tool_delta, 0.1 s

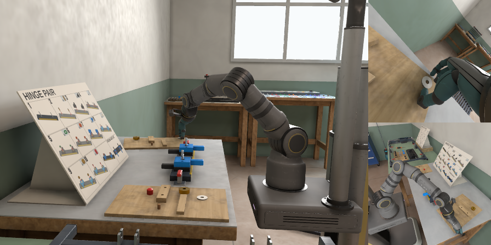R -9 322 1470, -10 99 -1, -10 0 99, 22, tips 13 15 90, 14 63 92, 5 37 62. Base. Camera 327, 0 17 99, 100 -2 0

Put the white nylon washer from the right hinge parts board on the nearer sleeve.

R500500501500500500496t500502500i500495500m500500500 B500500500
